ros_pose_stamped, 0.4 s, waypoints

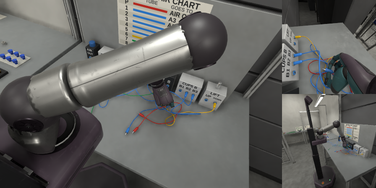R 484 -219 964, 46 -5 -89, -61 -74 -28, 1, tips 18 34 106, 20 56 108, 7 45 62, -10 43 56, -22 42 50. Base. Camera -39 -272 1584, 61 23 -76, 42 -90 7
pose: {position: {x: 0.4840, y: -0.2192, z: 0.9640}, orientation: {x: -0.904, y: 0.354, z: -0.231, w: 0.063}}
gripper: {position: 0.0011}
thumb: {thumb_x: 0.0176, thumb_y: 0.0344, thumb_z: 0.1062}
index: {index_x: 0.0201, index_y: 0.0561, index_z: 0.1080}
middle: {middle_x: 0.0067, middle_y: 0.0448, middle_z: 0.0622}
ring: {ring_x: -0.0105, ring_y: 0.0429, ring_z: 0.0557}
little: {little_x: -0.0220, little_y: 0.0417, little_z: 0.0505}
base: {forward: 0.0000, left: 0.0000, turn_left: 0.000}

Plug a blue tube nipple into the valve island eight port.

pose: {position: {x: 0.5347, y: -0.2004, z: 0.9537}, orientation: {x: -0.959, y: 0.100, z: -0.210, w: 0.164}}
gripper: {position: 0.0000}
thumb: {thumb_x: 0.0187, thumb_y: 0.0427, thumb_z: 0.1018}
index: {index_x: 0.0206, index_y: 0.0479, index_z: 0.1035}
middle: {middle_x: 0.0067, middle_y: 0.0450, middle_z: 0.0628}
ring: {ring_x: -0.0106, ring_y: 0.0429, ring_z: 0.0557}
little: {little_x: -0.0215, little_y: 0.0415, little_z: 0.0509}
base: {forward: 0.0002, left: 0.0001, turn_left: 0.000}
